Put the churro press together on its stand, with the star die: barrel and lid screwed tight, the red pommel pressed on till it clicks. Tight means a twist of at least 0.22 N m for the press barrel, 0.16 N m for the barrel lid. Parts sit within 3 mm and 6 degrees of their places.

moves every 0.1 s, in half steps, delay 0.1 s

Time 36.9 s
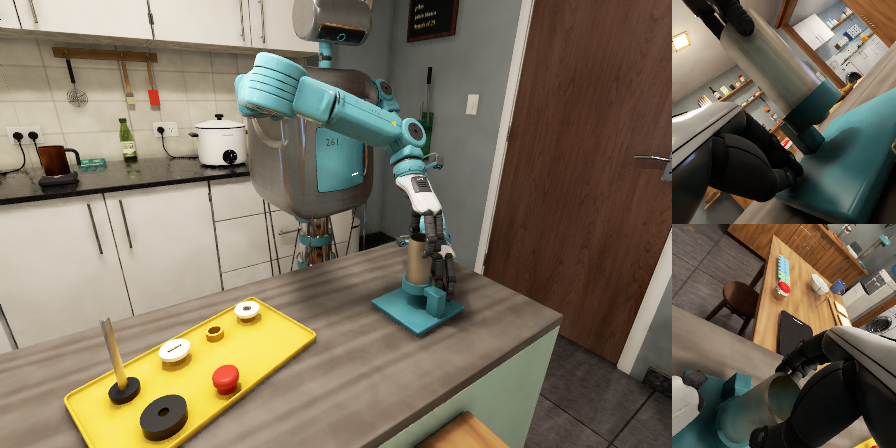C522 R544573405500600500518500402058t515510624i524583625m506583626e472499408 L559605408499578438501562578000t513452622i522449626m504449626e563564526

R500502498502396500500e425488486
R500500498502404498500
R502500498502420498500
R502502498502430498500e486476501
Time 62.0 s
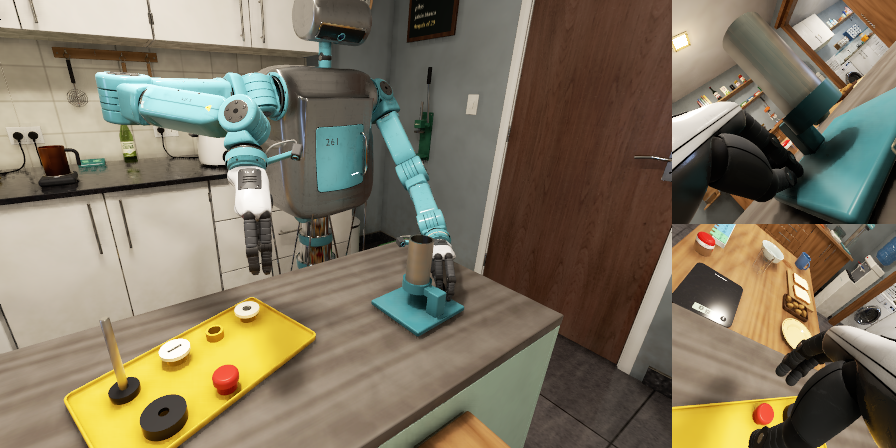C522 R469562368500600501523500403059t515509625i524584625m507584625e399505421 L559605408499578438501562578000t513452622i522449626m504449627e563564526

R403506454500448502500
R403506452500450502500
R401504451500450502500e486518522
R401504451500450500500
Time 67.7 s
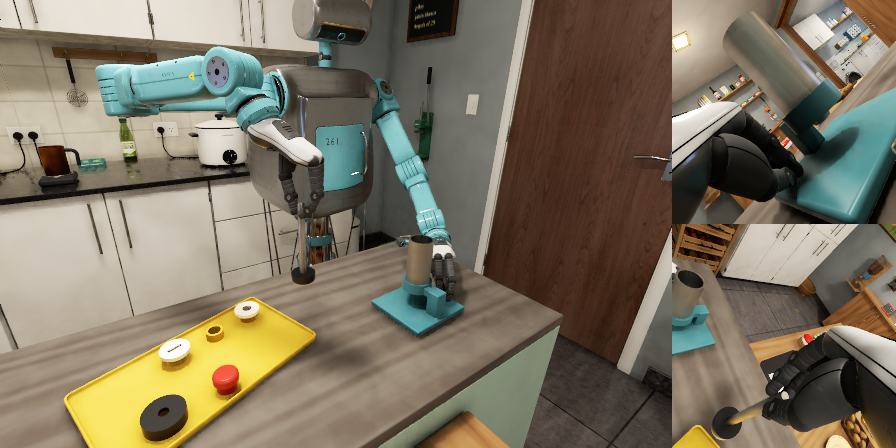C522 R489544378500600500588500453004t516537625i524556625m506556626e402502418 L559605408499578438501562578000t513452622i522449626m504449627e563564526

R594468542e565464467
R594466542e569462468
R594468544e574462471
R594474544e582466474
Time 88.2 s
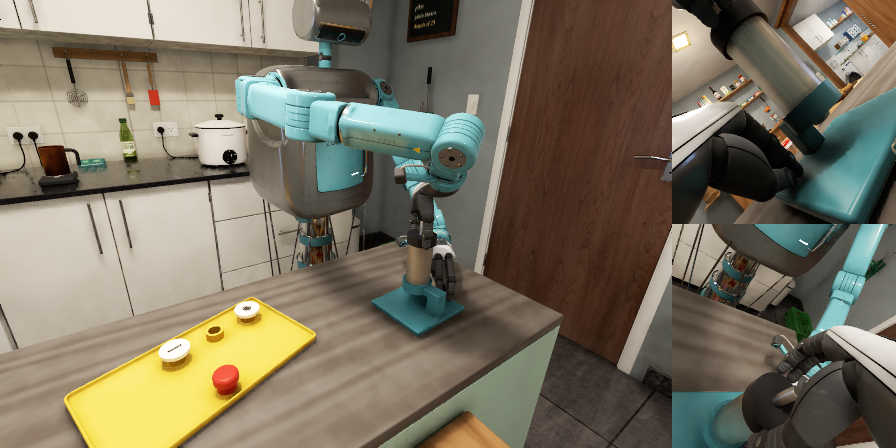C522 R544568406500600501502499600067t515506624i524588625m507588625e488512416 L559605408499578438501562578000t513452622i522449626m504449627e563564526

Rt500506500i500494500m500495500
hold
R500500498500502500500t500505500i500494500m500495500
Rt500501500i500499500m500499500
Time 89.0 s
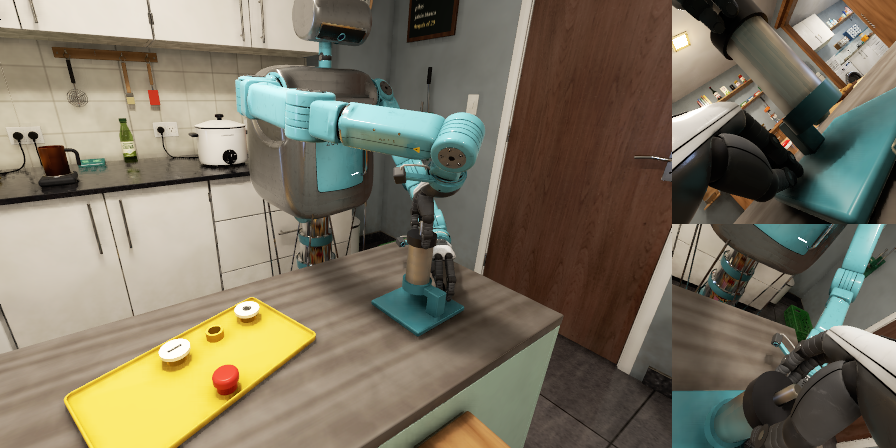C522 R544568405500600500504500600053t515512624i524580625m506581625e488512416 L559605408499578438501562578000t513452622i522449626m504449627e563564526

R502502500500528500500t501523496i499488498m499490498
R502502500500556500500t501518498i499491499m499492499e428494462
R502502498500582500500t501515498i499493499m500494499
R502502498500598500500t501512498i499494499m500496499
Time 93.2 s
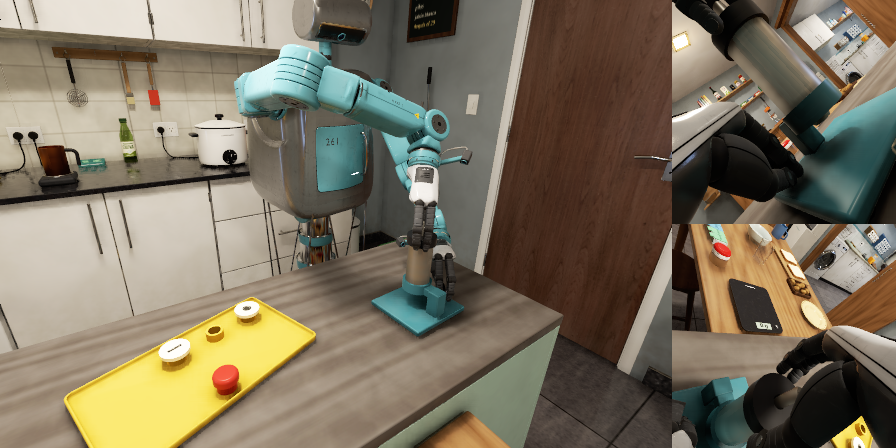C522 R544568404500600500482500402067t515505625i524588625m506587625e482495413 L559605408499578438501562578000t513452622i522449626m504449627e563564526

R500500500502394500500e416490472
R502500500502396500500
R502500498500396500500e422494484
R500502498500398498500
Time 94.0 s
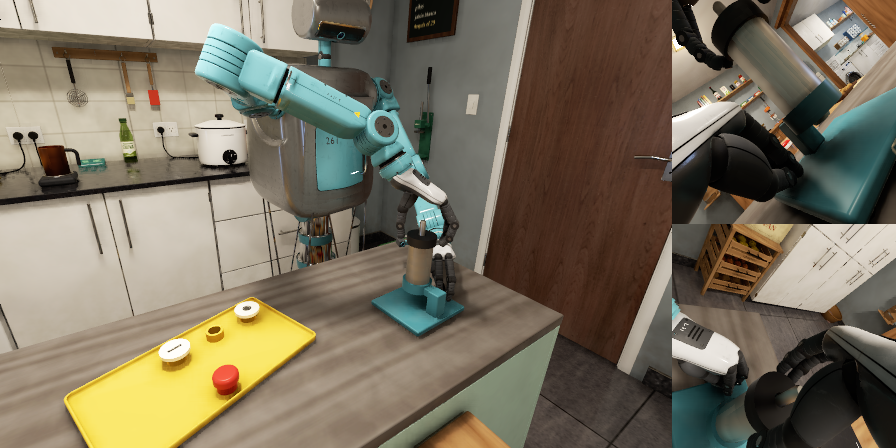C522 R544568405499600499596501473067t515506625i524588625m506588625e455490405 L559605408499578438501562578000t513452622i522449626m504449627e563563526

R503498494500442500500e487552492
R500502498500434502500e492580490
R500504498500426500500e505590495
R500502498500420500500e524578502
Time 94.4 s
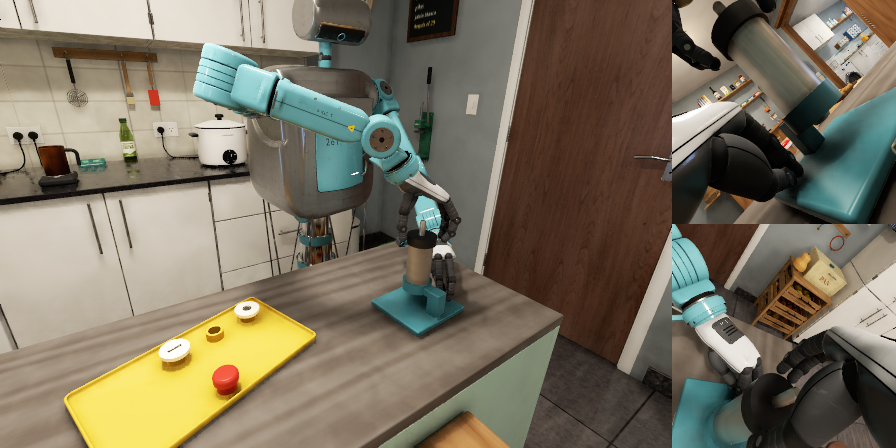C522 R545568405499600499599501517067t515506625i524588625m506588625e453499404 L559605408499578438501562578000t513452622i522449626m504449627e563564526

R498502500500410500500
R500500500500398500500
R502502500500392500500
R502502502500396502500
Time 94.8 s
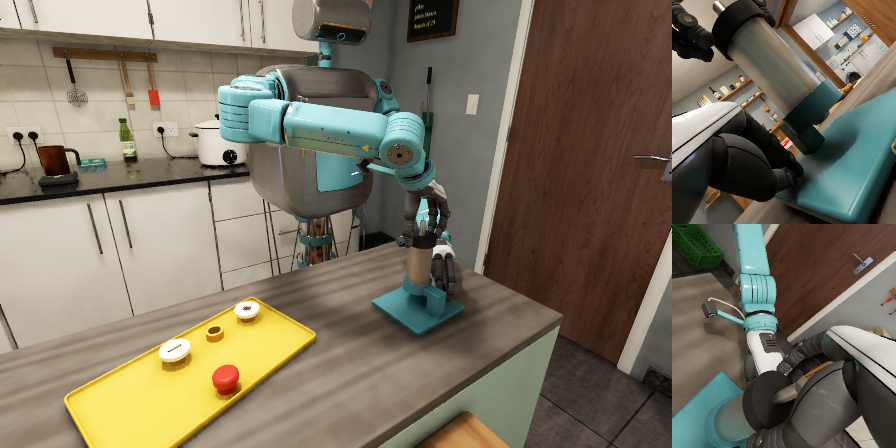C522 R544568405500600500569500573067t515506625i524588625m506588625e463512406 L559605408499578438501562578000t513452622i522449626m504449627e563563526

R500502502500406502500e616494546
R500500500498424502500
R500498498498458502500
R501498496498486502500
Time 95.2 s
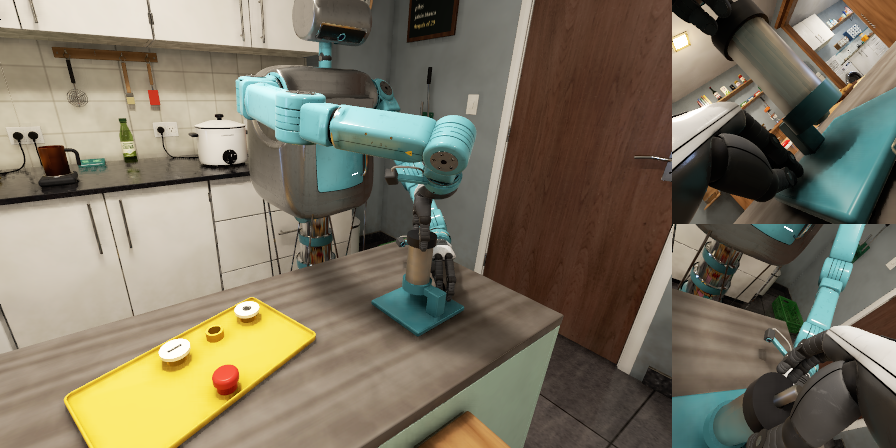C522 R544568406501600501514498599067t515506625i524588625m506588625e485513414 L559605408499578438501562578000t513452622i522449626m504449627e563564526

hold
hold
hold
hold
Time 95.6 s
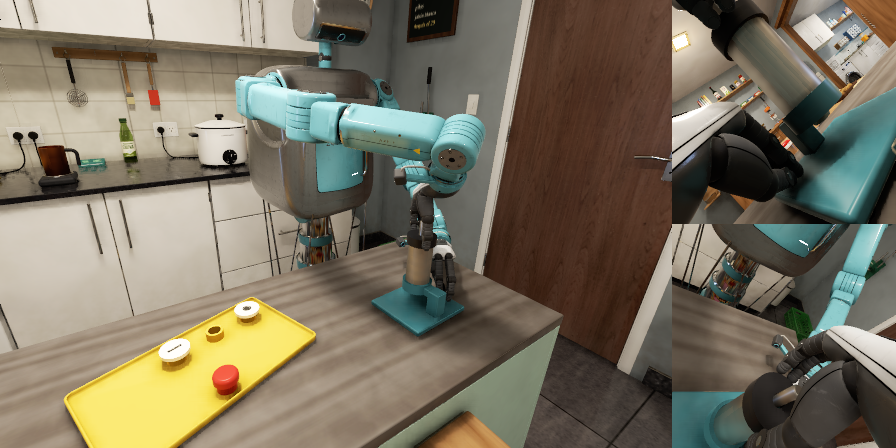C522 R544568406500600501503499600067t515506625i524588625m506588625e488512416 L559605408499578438501562578000t513452622i522449626m504449627e563564526

Rt500503500i500496500m500496500
Rt500504500i500495500m500495500
R500502498498502500500m500495500
Rt500504500i500495500m500495500
R500500498500502500500t500504500
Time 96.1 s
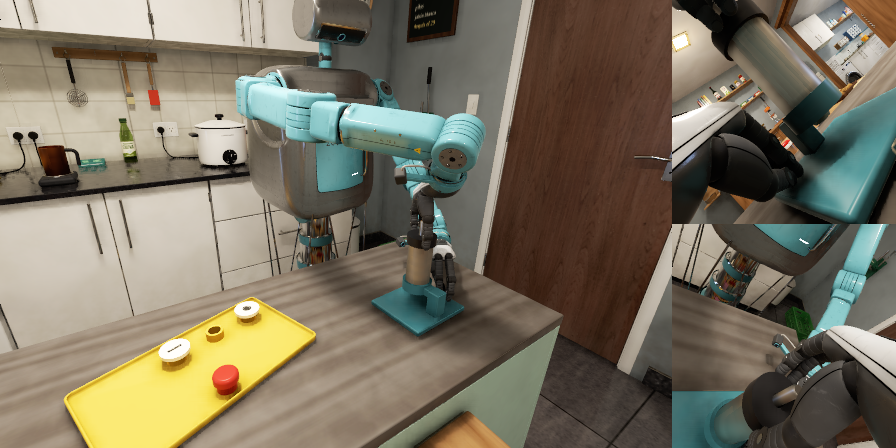C522 R544568406500600500503500600060t515508625i524584625m506584625e488512416 L559605408499578438501562578000t513452622i522449626m504449627e563564526

Rt500504500
R502500500500504500500t500504500i500498500m500498500
R502502500500512500500t501516498i499492499m500492498
R502502498500536500500t501527495i499487498m500488497e456496476
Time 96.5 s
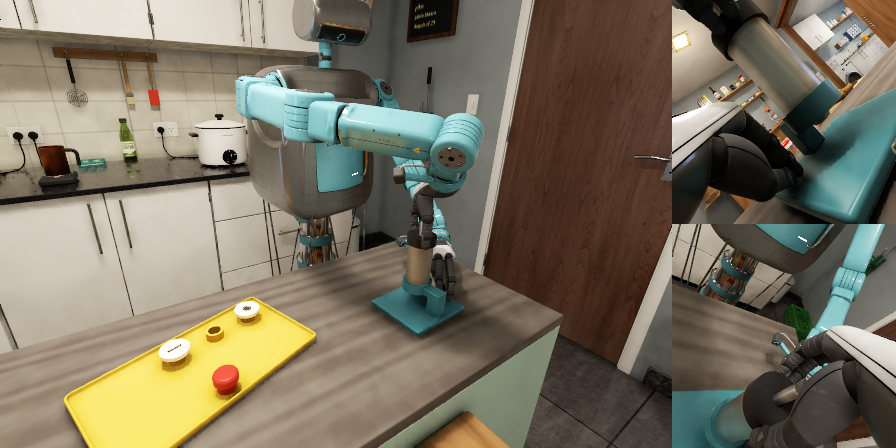C522 R544568405500600500504500600055t515510625i524581626m506581625e487512415 L559605408499578438501562578000t513452622i522449626m504449627e563564526

R502500498500564500500t502525496
R502500498500588500500t501522497
R502500498500600498500t501517498i499491499m500491499e387490463
R501500496500606498500t500513498i499493499m500494499
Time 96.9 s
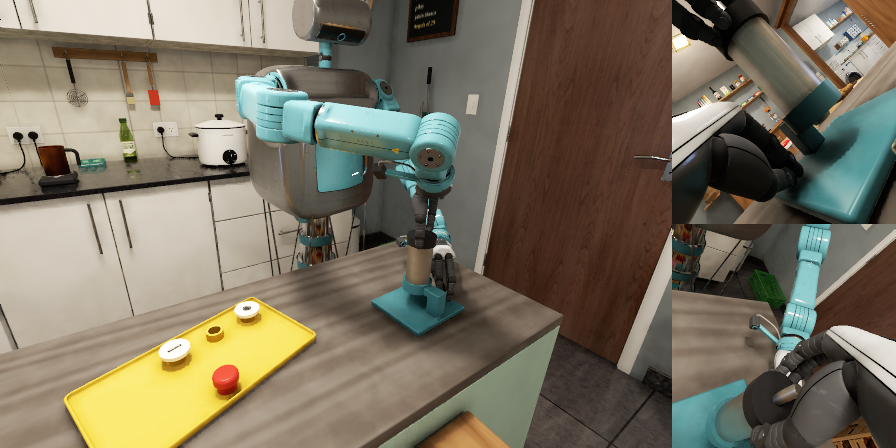C522 R544568405499600499545501589051t515512625i524579625m507579625e473512408 L559605408499578438501562578000t513452622i522449626m504449627e563564526

R501500496502604498500t500510499i499495500m499495500
R503500496502592498500t500508500i499496500m499496500e439460491
R503500496500578498500t500507500m500497500
R502500498500572498500t500506500i499497500
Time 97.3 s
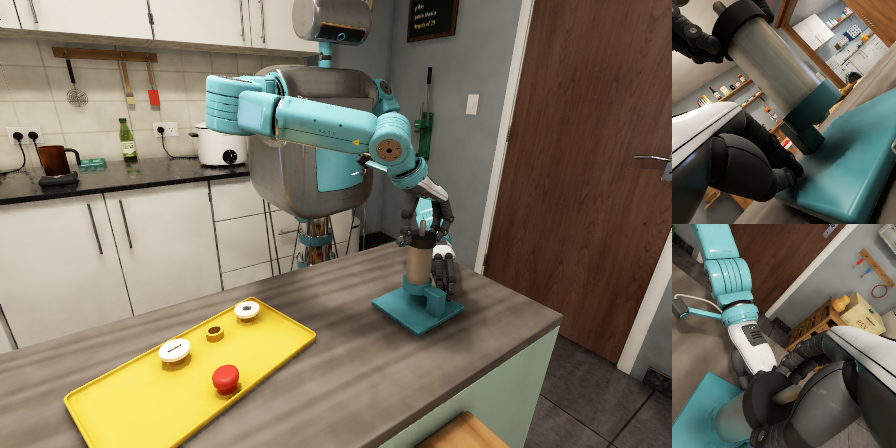C522 R544568405499600500593501537053t515511624i524579625m506579625e454506404 L559605408499578438501562578000t513452622i522449626m504449627e563564526

R500500498500570500500t500507499
R500500498502570500500t501509499e496482501
R502502498502570500500t501510499i500495499m500496499
R500502498500578498500
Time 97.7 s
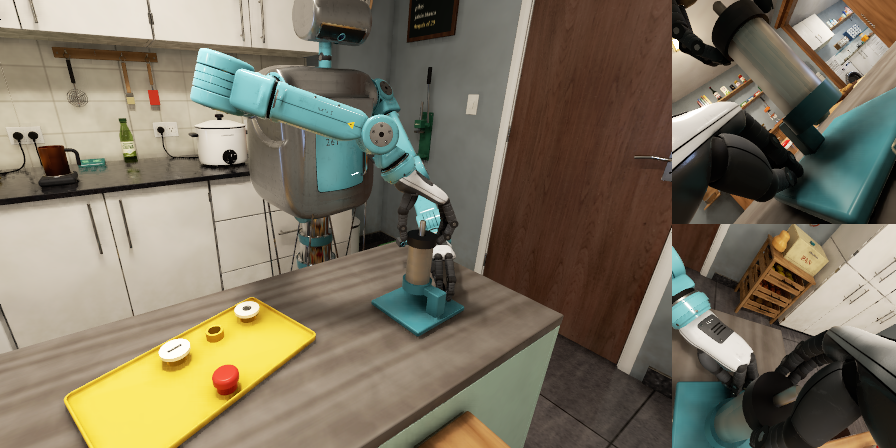C522 R544568405499600499600501493053t515511624i524579626m507579626e452499404 L559605408499578438501562578000t513452622i522449626m504449627e563564526

R502500498500586500500t501509500
R503500496500596500500t502508500i499496500
R503500496500604500500e570504509
R500500498498606500500
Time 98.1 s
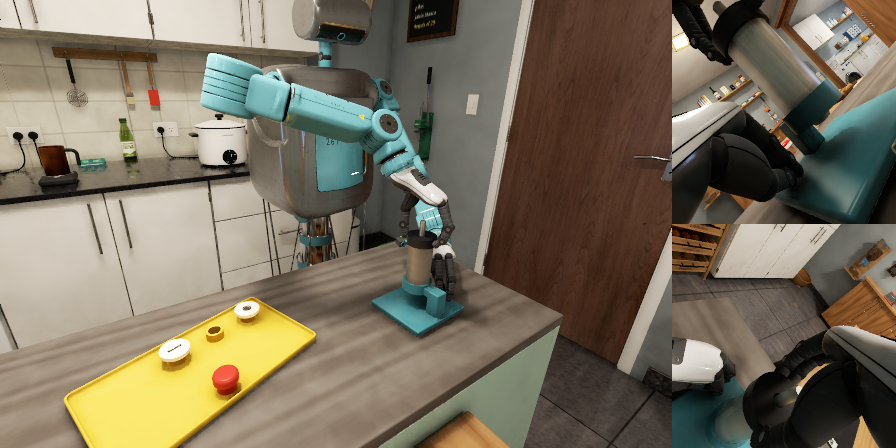C522 R544569405500600501580501440053t514511624i524579625m507579625e457501404 L559605408499578438501562578000t513452622i522449626m504449627e563563526

R500500498498608502500t502509499
R500500498500608502500e592512529
R500500498500608500500t503510499
R500502498500608500500e583516537
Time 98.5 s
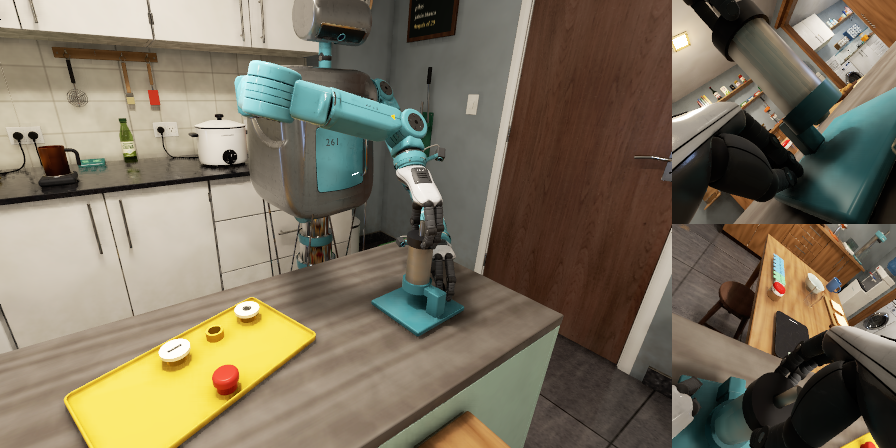C522 R544569405500600500507500400053t515510624i524579626m507578625e474503408 L559605408499578438501562578000t513452622i522449626m504449627e563564526

R500502500502608502500e582498543
R500500500502600502500e577486545
R500500500500590502500t503509500i500497500e561494542
R500500500500564502500t503508500
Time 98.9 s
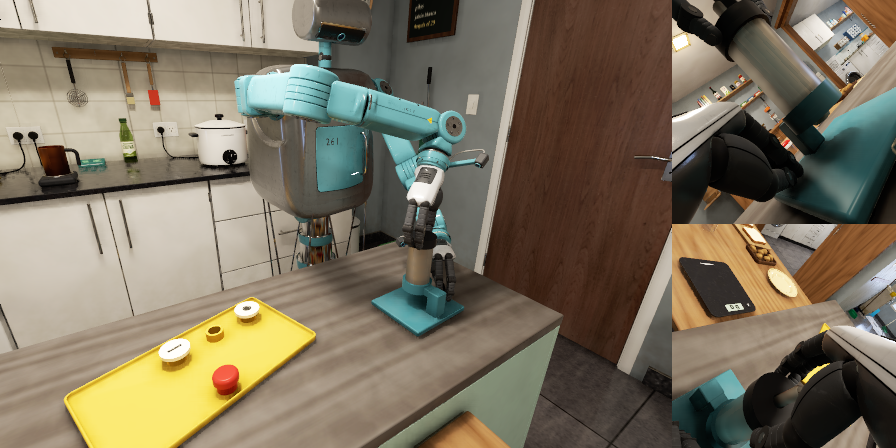C522 R544569405501600500443500418053t515510624i524579626m507578625e490503417 L559605408499578438501562578000t513452622i522449626m504449627e563564526

R502500500502530500500m499497500
R502500498502508500500
hold
hold
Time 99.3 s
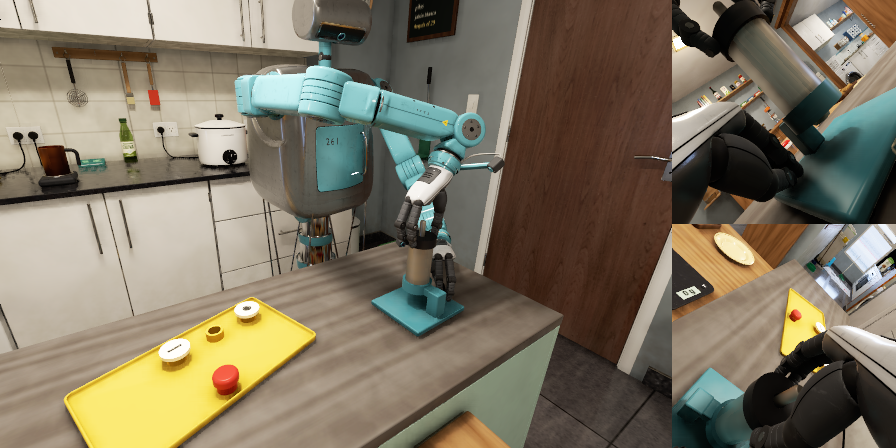C522 R544568405500600499417500444053t515511624i524579626m506579626e495504421 L559605408499578438501562578000t513452622i522449626m504449627e563563526

Rt502505500i500498500m500498500
R500502498502498500500t501502500i500499500m500499500
Rt500499500i500501500m500501500
R500500498502492500500t500499500i500501500m500502500
R502500498502464500500t500498500i500502500m500503500
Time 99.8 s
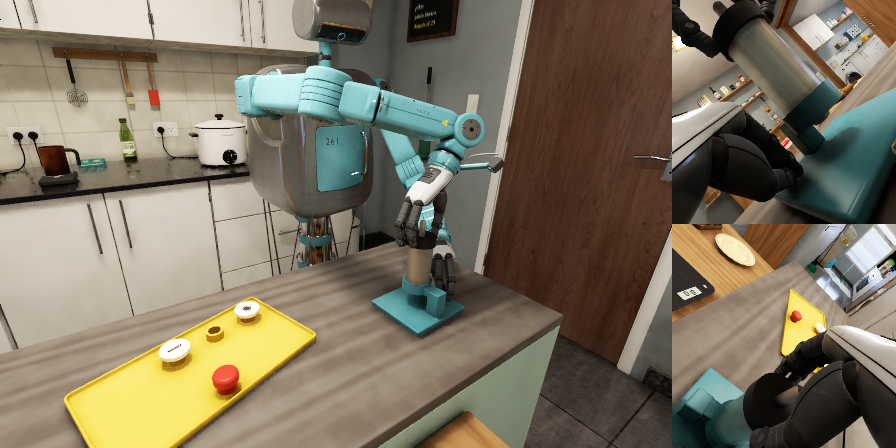C522 R544569405500600499418500443055t514509624i524579626m505579626e495504420 L559605408499578438501562578000t513452622i522449626m504449627e563563526

R502502498500434500500t500498500i500503500m500503500
R500502500500412500500t500494500i500508500m500507500e453466469
R500500500502400500500t500497500
R502500498502396500500m501504500
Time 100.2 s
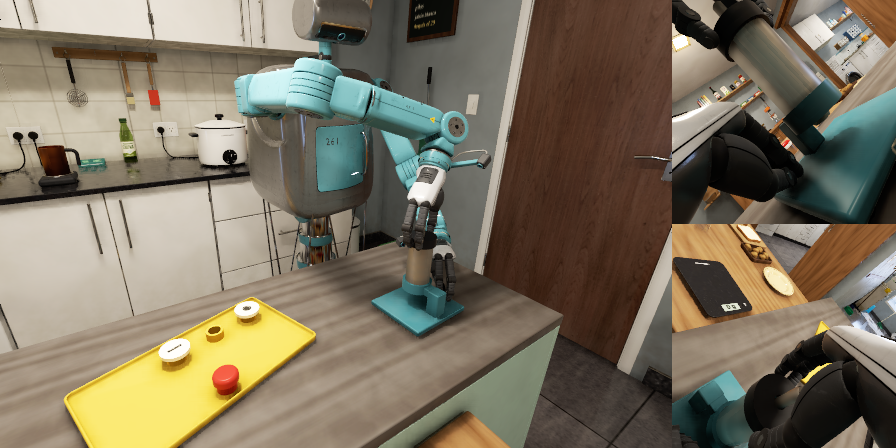C522 R544569404500600499448500415062t514507624i524584626m505584626e489500416 L559605408499578438501562578000t513452622i522449626m504449627e563563526

R502500498500396500500t501501500
R502500500500394500500e416484468
R502502500500394500500
R502500500500394500500e415490478
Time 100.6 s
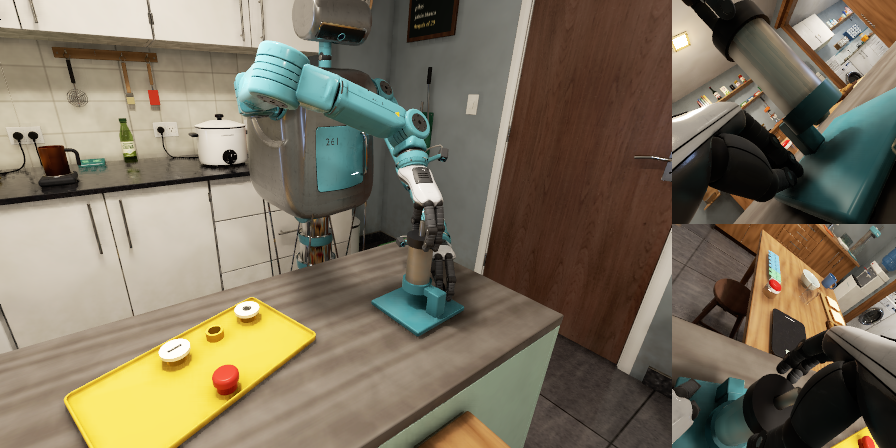C522 R544569405500600500522500402067t515505624i524588626m506587626e473495409 L559605408499578438501562578000t513452622i522449626m504449627e563563526

R500502500502396500500
R500500498502398500500e437494490
R500502498502402500500e460482497
R501500496502416498500
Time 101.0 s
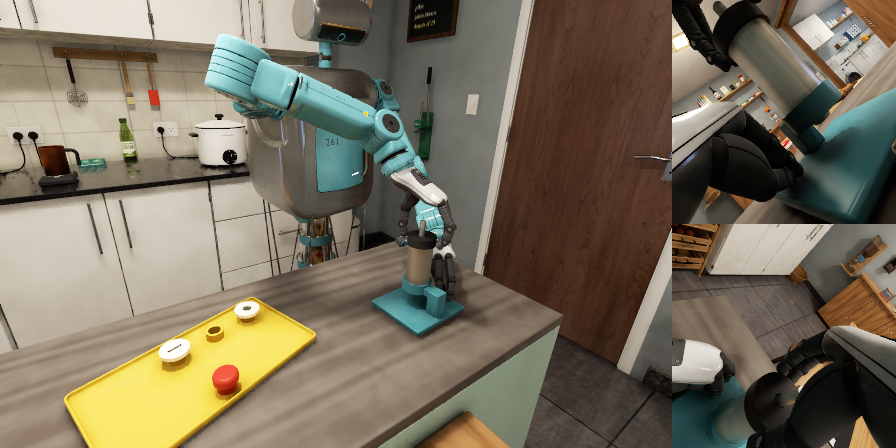C522 R544569405499600499584501445067t515505624i524588626m506587626e457494405 L559605408499578438501562578000t513452622i522449626m504449627e563564526

R503498494502432498500
R503498494500442498500e489522496
R505500497500440500500e489558492
R500504498500434500500e493580493
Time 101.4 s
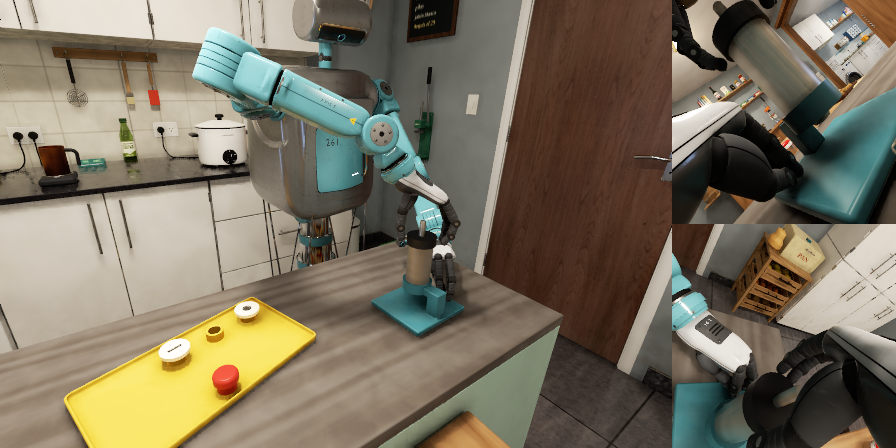C522 R545568405500600500600500496067t515505624i524588626m506587626e454493405 L559605408499578438501562578000t513452622i522449626m504449627e563564526

R500502498500426500500e511584498
R500502500500418500500
R500502502500406500500
R500502500500396500500
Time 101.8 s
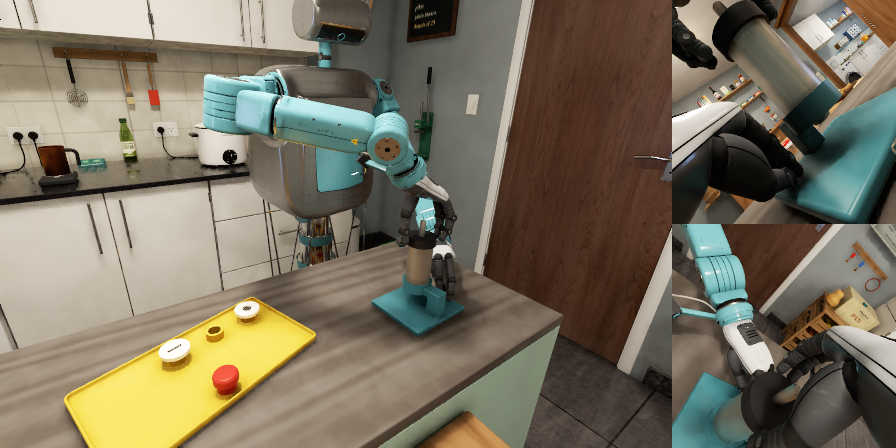C522 R544569405499600500589501546067t515506624i524588626m506588626e456509404 L559605408499578438501562578000t513452622i522449626m504449627e563564526

R500502500500392500500
R502502500500398500500
R500500500498408502500
R500500500498430502500e591488545
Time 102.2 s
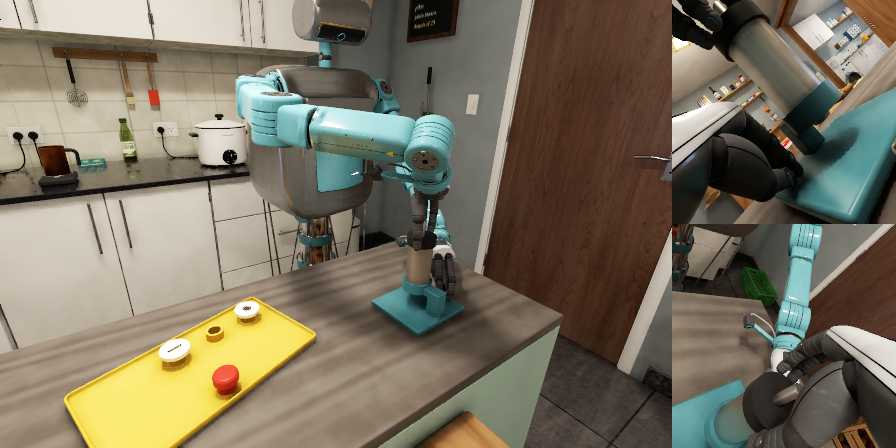C522 R544569406501600501534499594067t515506624i524588626m506588626e476514410 L559605408499578438501562578000t513452622i522449626m504449627e563564526

R500498498498464502500
hold
hold
R500502498
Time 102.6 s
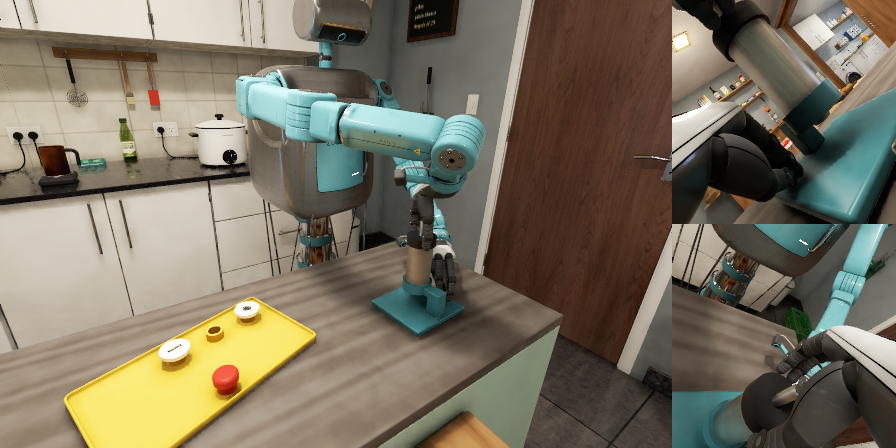C522 R544568406501600501503499600067t515506624i524588626m506588626e488512416 L559605408499578438501562578000t513452622i522449626m504449627e563564526

Rt500502500m500498500
Rt500505500i500494500m500495500
Rt500505500i500491500
R502502498500502500500t500505500i500497499m500495499
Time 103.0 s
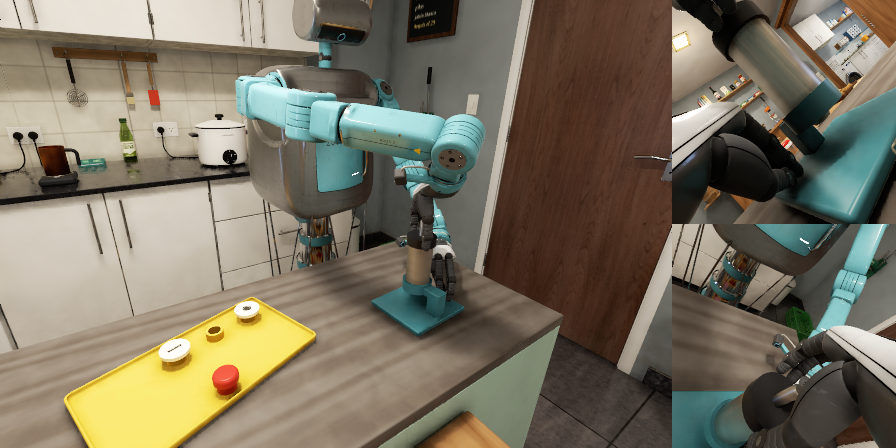C522 R544568406500600500503500600064t515507624i524587626m506586626e488512416 L559605408499578438501562578000t513452622i522449626m504449627e563564526

Rt500504500i500496499m500496499
R500502498500502500500t500503500i500499500m500498500
Rt500511499i500495500m500496499
R500500500500504500500t501521497i499491499m500491498
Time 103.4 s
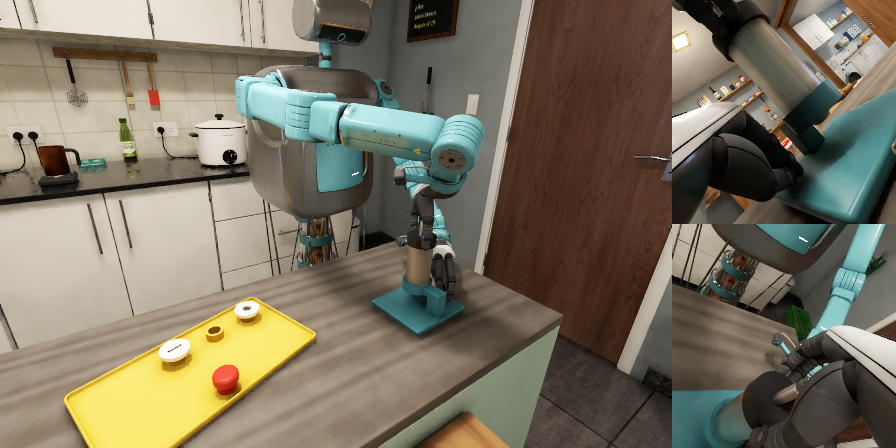C522 R544569405500600500504500600055t515510624i524581625m506581625e488512416 L559605408499578438501562578000t513452622i522449626m504449627e563564526

R500500500500508500500t501524497i499489499m500490498
R502500500500532500500t502522497i499489499m500489498
R502500498500562500500t502518498i499491499m500491499
R502500498500586500500t502514498i499493499m500493499e392496458
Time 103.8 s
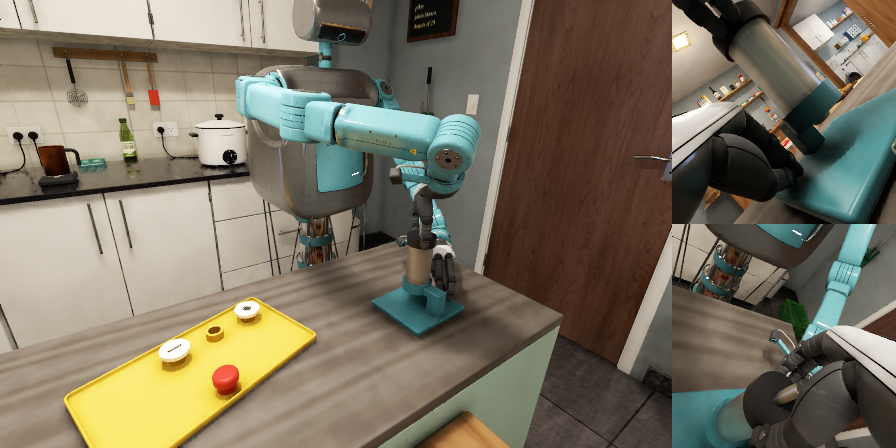C522 R544569405500600500509500600051t515513624i524579625m506579625e484512413 L559605408499578438501562578000t513452622i522449626m504449627e563564526

R502500498500600498500t501511499i499495499m500495499
R503500496500606498500t501509499i499496499m500496499
R503500496500604498500t500508500i499497500m500497500e406474483
R503500496500594498500t500507500e435456490
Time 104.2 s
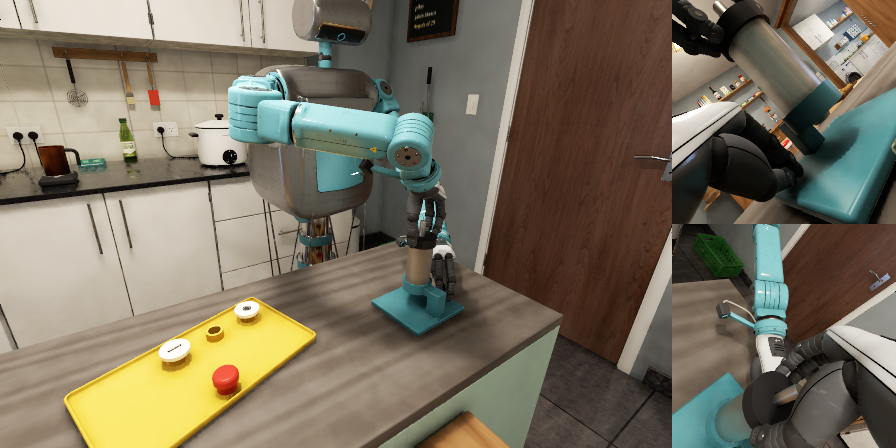C522 R544569405499600499574501568052t516512624i524579625m507579625e462511405 L559605408499578438501562578000t513452622i522449626m504449627e563564526

R502500498502580498500
R502500498502572498500t500510499i500496500
R500502498502570498500m500496499
R500502498502570498500
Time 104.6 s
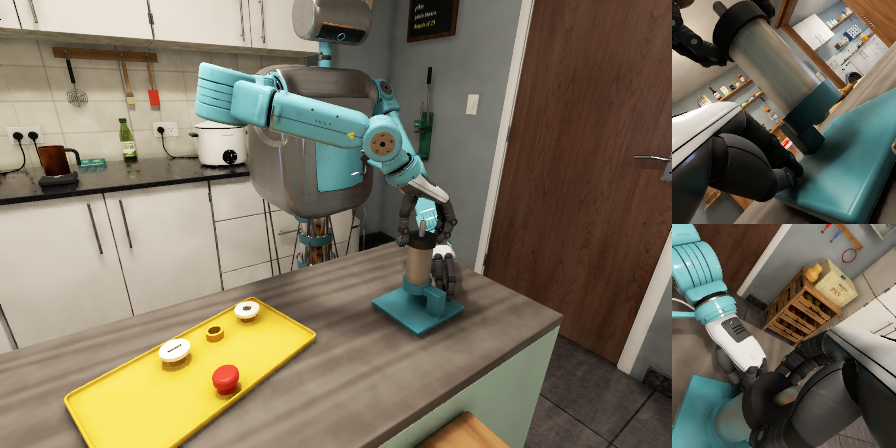C522 R544569405499600499598501519053t516511625i524579625m507579625e452502404 L559605408499578438501562578000t513452622i522449626m504449627e563563526

R502502500500570500500e496512499
R502502498500580500500t501509499e506536499
R503500496500596500500
R503500496500606500500t503508500
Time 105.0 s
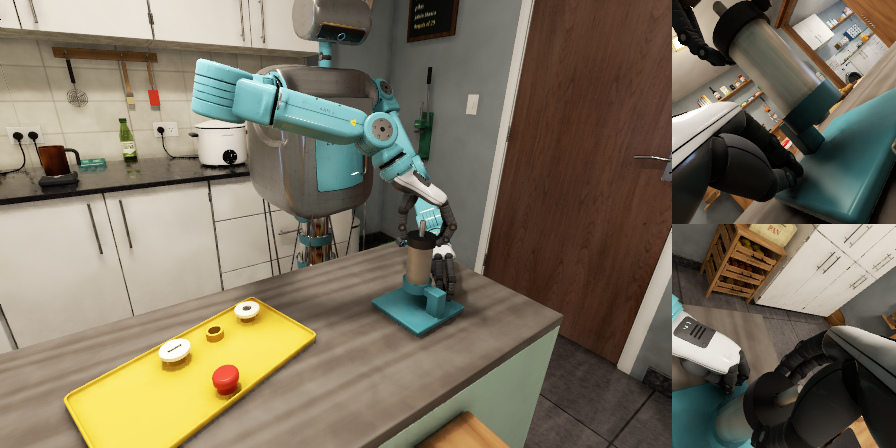C522 R544569405500600500592500462053t514512624i524580625m507580625e451503404 L559605408499578438501562578000t513452622i522449626m504449627e563563526

R503500496500608500500
R501500496500608500500i499497500m499497500e585510515
R500502498500608500500e595502524
R500502498500608502500
